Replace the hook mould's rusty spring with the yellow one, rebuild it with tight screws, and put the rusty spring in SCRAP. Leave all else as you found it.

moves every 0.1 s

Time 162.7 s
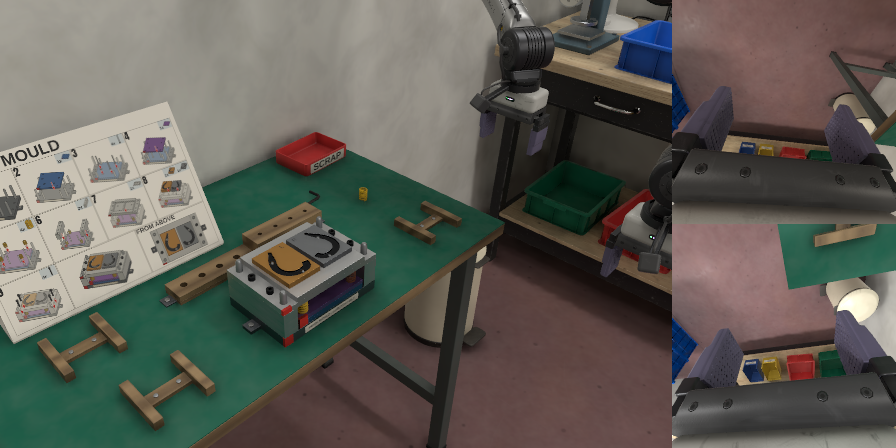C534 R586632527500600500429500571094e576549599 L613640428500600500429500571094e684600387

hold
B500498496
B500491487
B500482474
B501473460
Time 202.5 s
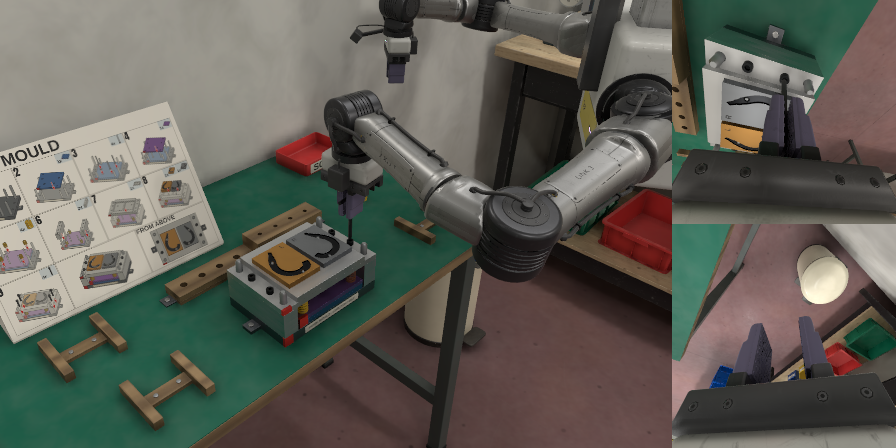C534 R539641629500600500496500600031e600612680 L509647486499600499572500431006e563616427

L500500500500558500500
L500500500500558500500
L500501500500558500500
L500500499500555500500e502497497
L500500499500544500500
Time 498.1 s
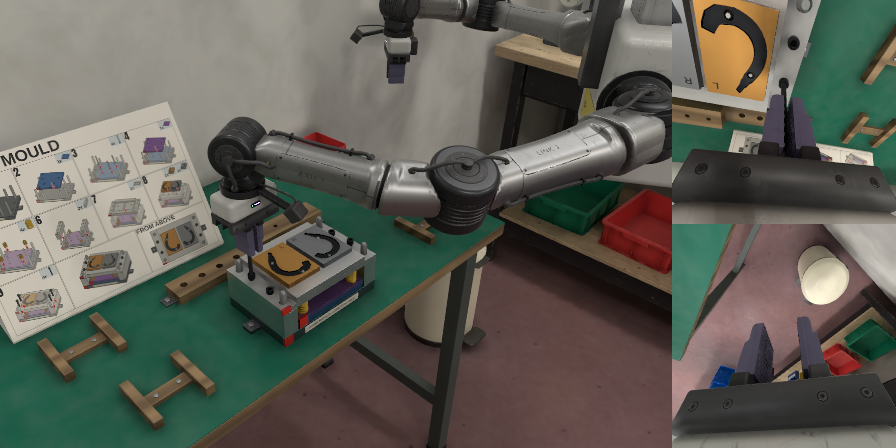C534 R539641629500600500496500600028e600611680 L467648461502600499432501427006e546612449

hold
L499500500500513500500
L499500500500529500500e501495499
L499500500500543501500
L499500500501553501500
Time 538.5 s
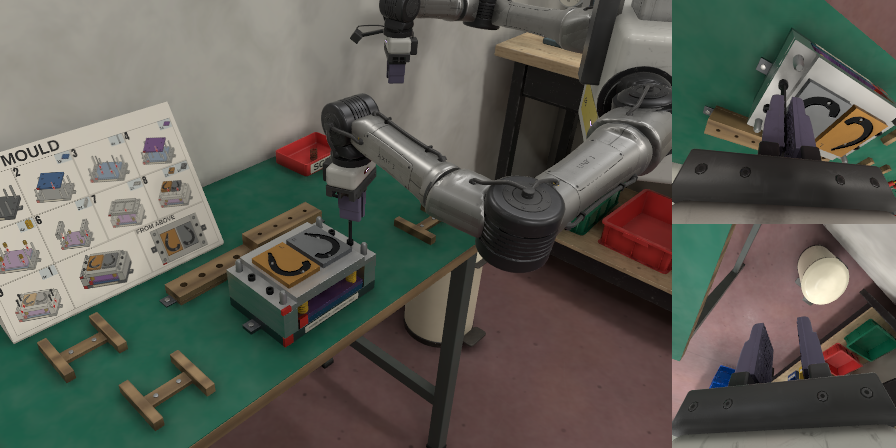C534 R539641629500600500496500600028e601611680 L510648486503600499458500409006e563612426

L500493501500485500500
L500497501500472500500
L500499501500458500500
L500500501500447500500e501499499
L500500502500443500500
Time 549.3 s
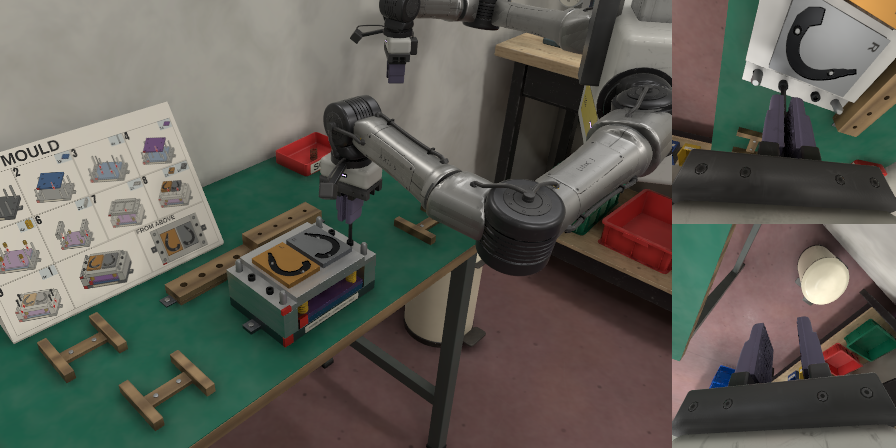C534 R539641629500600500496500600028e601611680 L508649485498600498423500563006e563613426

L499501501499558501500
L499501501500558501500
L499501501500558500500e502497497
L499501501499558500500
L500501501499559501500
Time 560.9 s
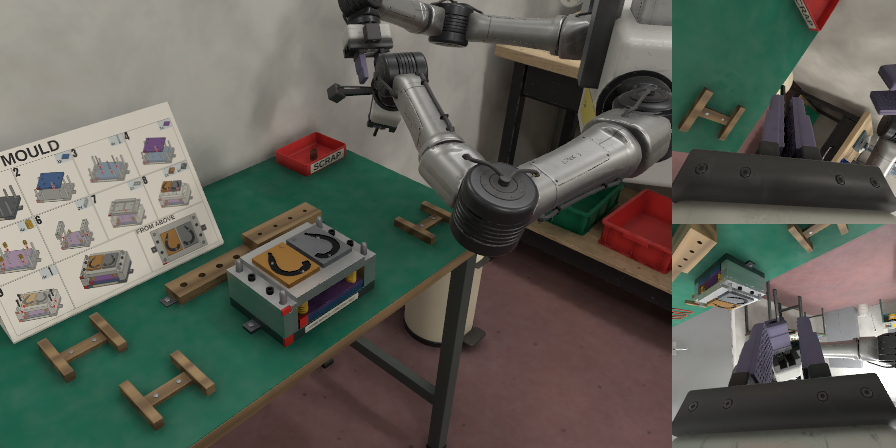C534 R521618567515573433597504525028e573612648 L522627539483575563510437577006e556611434

R499508475496507494500 L505497518512479484500
R502514478499503497500 L504498513508486489500
R503516482e498506494 L502499506504493494500
R503514487e499504496 Le499497500
R502508493
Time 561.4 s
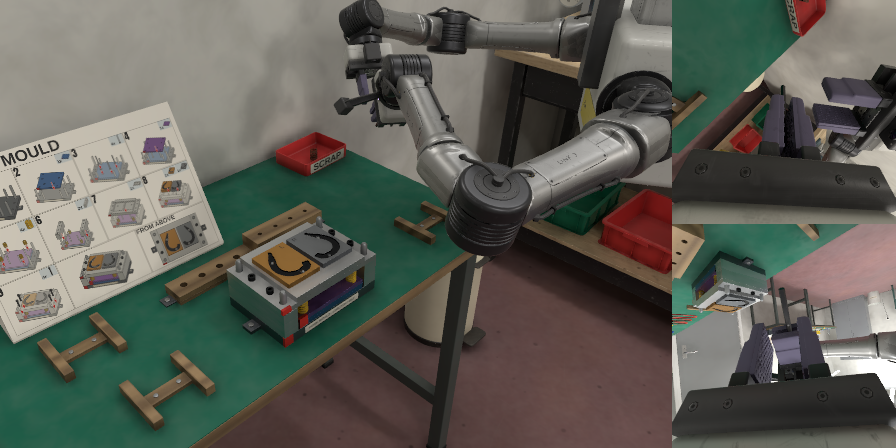C534 R522625557515571431598500521028e571616643 L524626544482571568487430570006e554612436

L500499500
hold
hold
B500500504
B500500516
L500500499500499500500 B500500532
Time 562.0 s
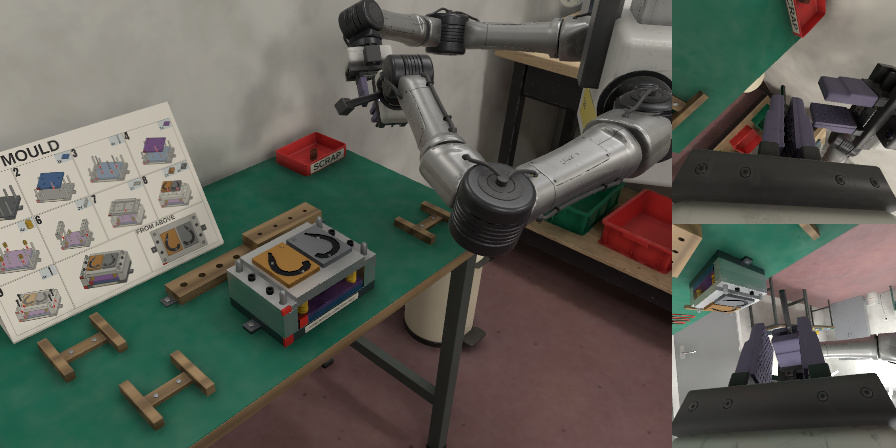C534 R522625554516571431597500522028e570616641 L524626542481571568486430570006e556612434

B500500547
B500500558
B500500565
B500500568
B500500566
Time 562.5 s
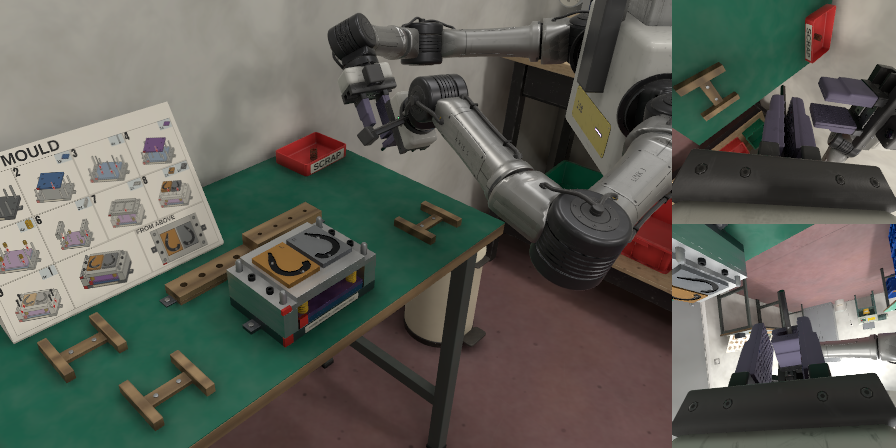C534 R524625525531571437590500543028e551616621 L528626513466571562470430564006e583612416

B500500560
B500500549
B500500535
B500500519
R499500501
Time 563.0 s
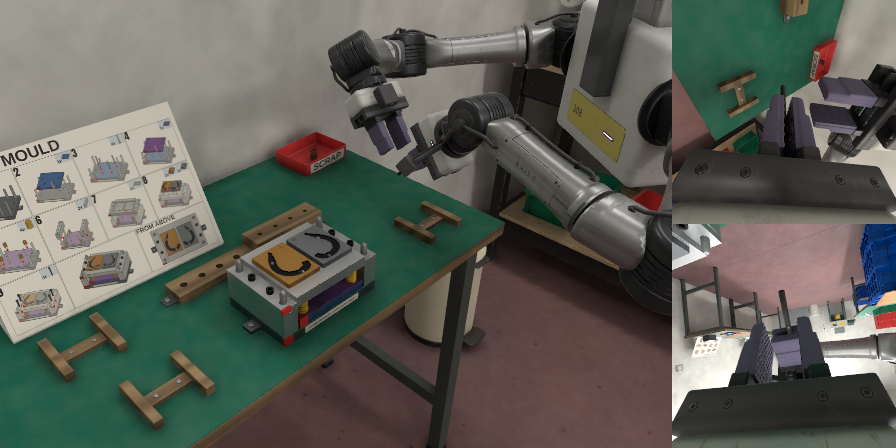C534 R529625504541571442582500557028e540616603 L535626493456571555460430559006e606612406

hold
hold
hold
hold
R504507495500500500494
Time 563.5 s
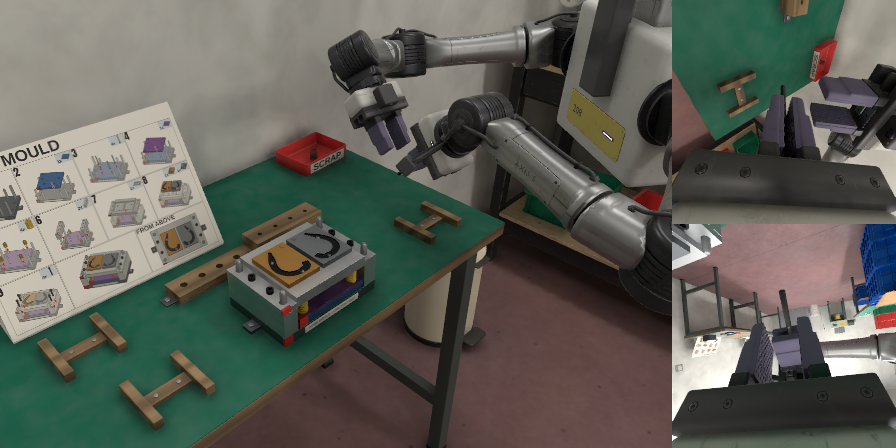C534 R529625504540571442582500557028e540616603 L535626493456571555460430559006e606612406

R508514491500501500490
R510516490
R508514491
R506512492500500499500
R505508494
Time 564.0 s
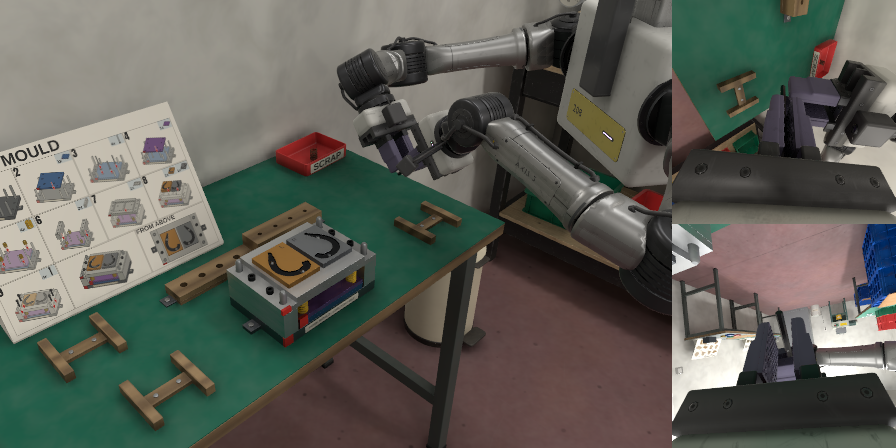C534 R533632499540571442582499557018e541620601 L535626493456571555460430559006e606612406

R503504497
R501501499
hold
R499500500500500500482
hold
R500500500
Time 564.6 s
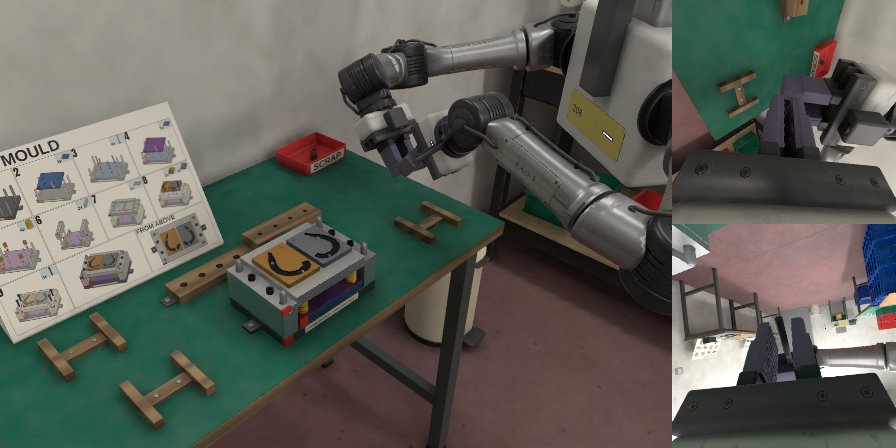C534 R533633499541571442582499557016e541621600 L535626493456571555460430559006e606612406

hold
hold
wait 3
L500500500500500500522
hold
hold
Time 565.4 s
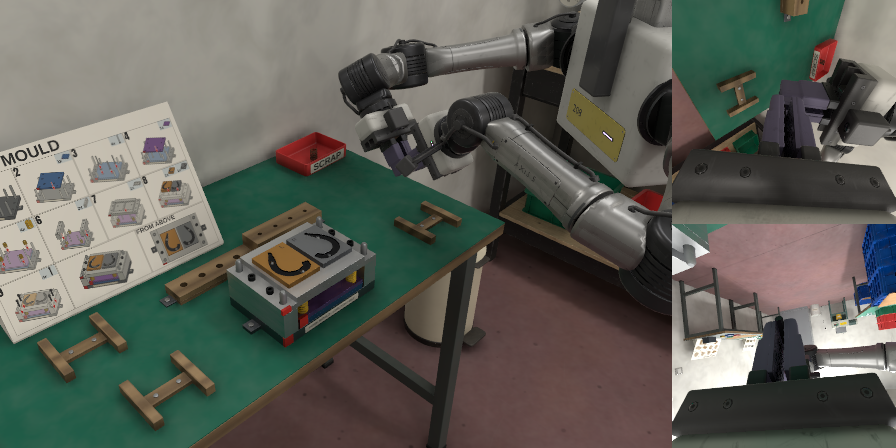C534 R534633499541571442582499557006e541621600 L535626493457571556460430559006e606612406

hold
hold
hold
hold
hold
L503496497
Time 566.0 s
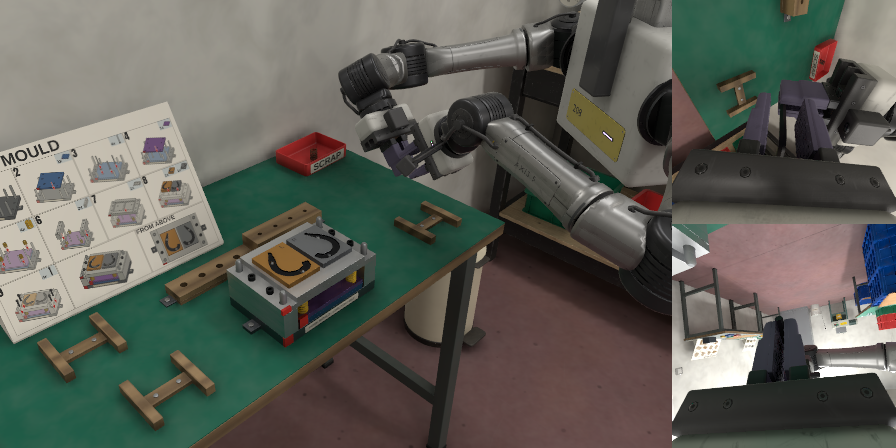C534 R534633499540571442582499557006e541621600 L535626493457571555460430559028e606612406

L508488490
L515479484497501499500
L522473480493503498500
R496502503500497504500 L526478485487506495525
R489506511500491510500 L527491497479510492500
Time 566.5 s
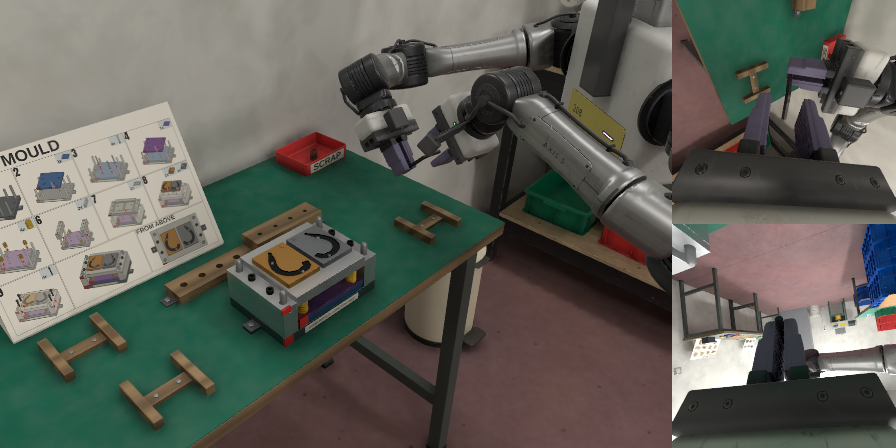C534 R533634499540571443581501558006e541621600 L545616486462578549461438568028e611605403

R480511520499485516500 L525502508474513490540
R472515527499479521500 L522508512473515488540
R469517530500474524500 L521509512474515487540
R467517531502471525500 L521508512476515487540e468480526
R467517532503470524500 L517506510481513488540e473483525
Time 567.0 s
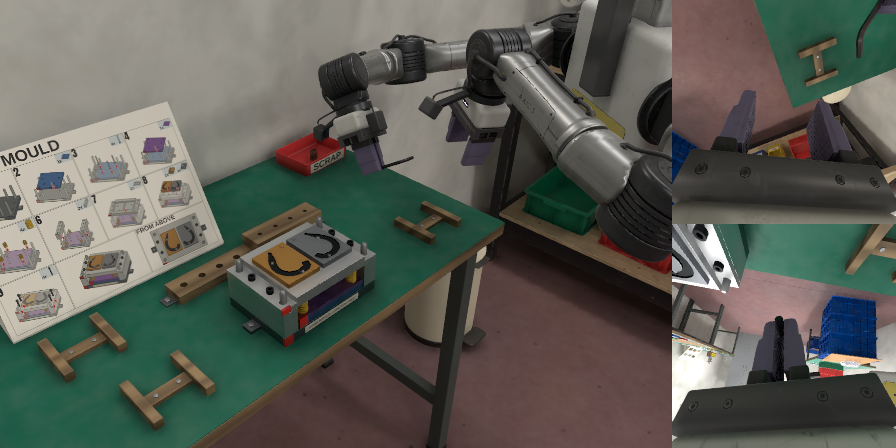C534 R518642513530585457545527585006e541619604 L557619491489599513475484596058e596595414

R466517532503468523500 L512504507486509490536e481488518
R466518532504467521500 L508503504492506494500e488494513
R466517532505467519500
R466517532506466518500e499492502
R466517532507465517500e500492503
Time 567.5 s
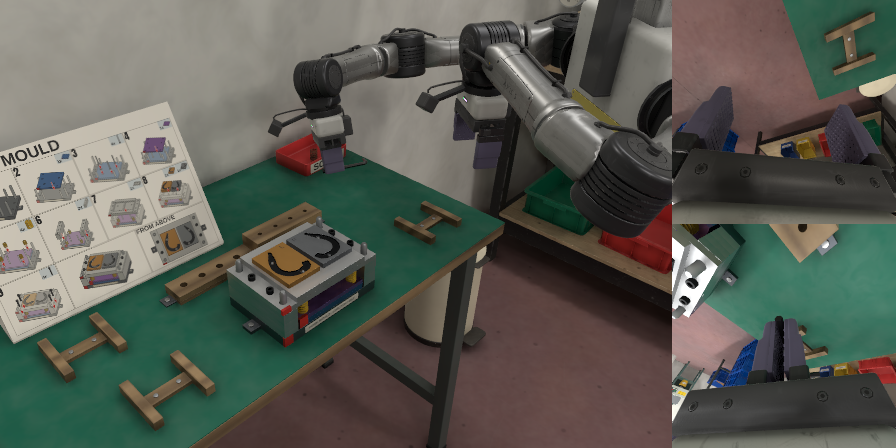C534 R500651531515597479476524594006e540616606 L561620493500600500484500599094e590592419

R466519533509465514500e500494499
R467522532510466512500
R472529526509471510500
R481540517506479507500 L500500500
R490544509503488504500
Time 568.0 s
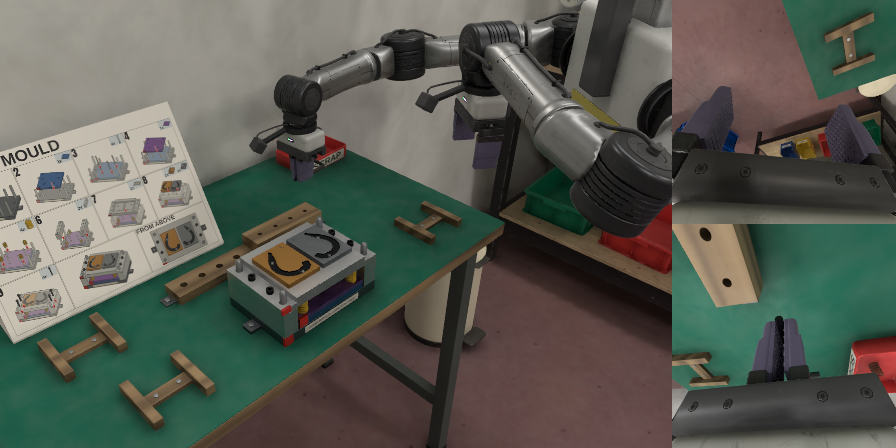C534 R484666546502600499426502567006e540618605 L561620493500600500484500599094e590592419

R496542503501495502500
R499533500
R500523499
R501515499
R500512500
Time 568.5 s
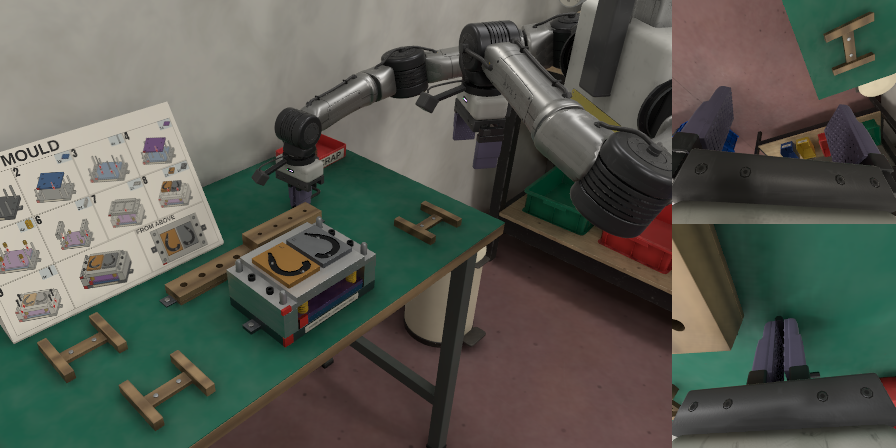C534 R483682547500600500423500564006e542626603 L561620493500600500484500599094e590592419

R500509500
hold
hold
R500500500
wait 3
L500500501
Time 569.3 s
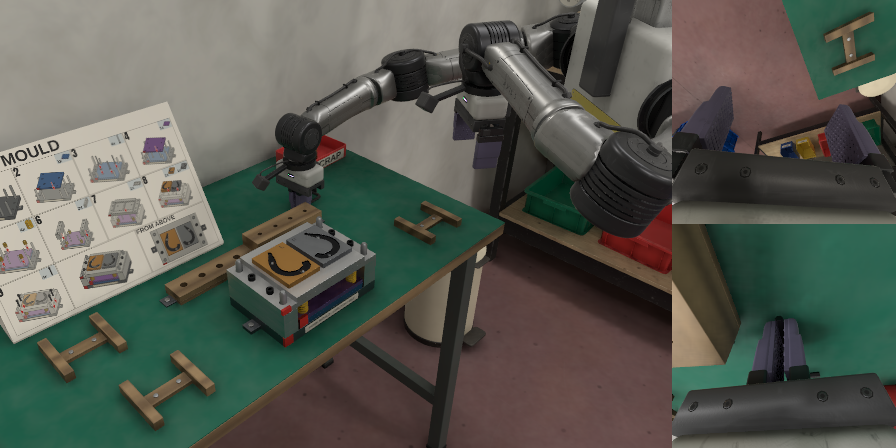C534 R483684547500600500423500564006e542627602 L561620493500600500484500599094e590592419

hold
hold
hold
R500500500500500500522
hold
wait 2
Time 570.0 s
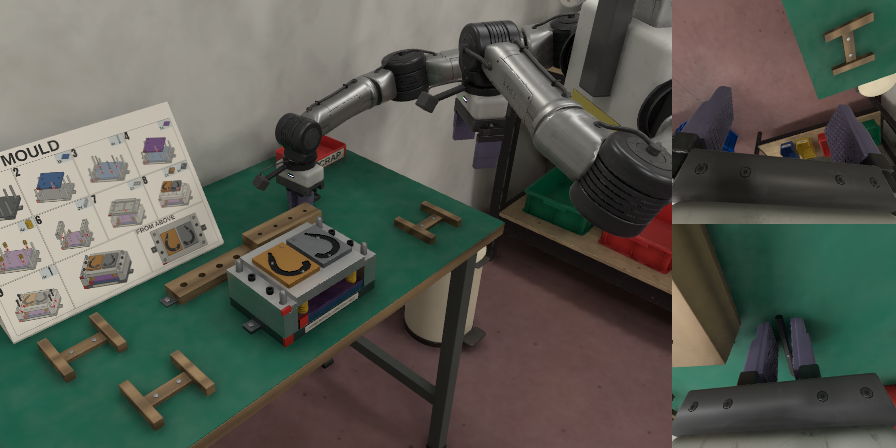C534 R483684547500600500423500564022e542627602 L561620493500600500484500599094e590592419

hold
hold
R500493500e499493502
R500481500e497487503
R499467500e497482505
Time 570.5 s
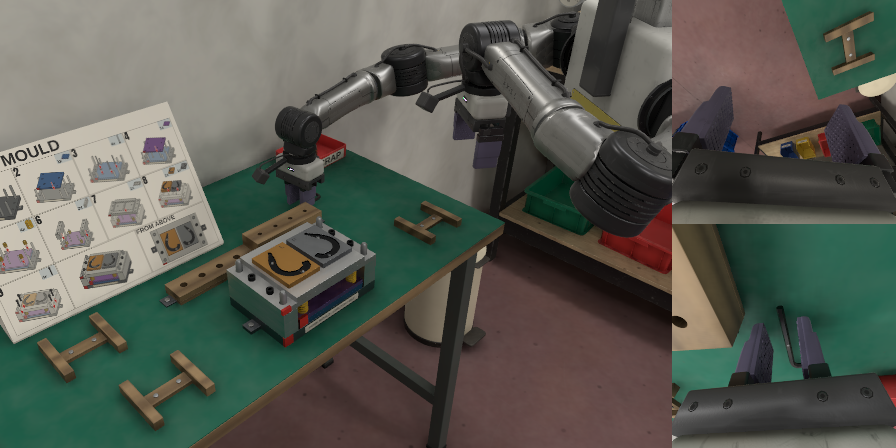C534 R483679547500600500423500564028e541624603 L561620493500600500484500599094e590592419

R500456500e496477506
R501449498
R503447494
R506449487500500499521
R511452479
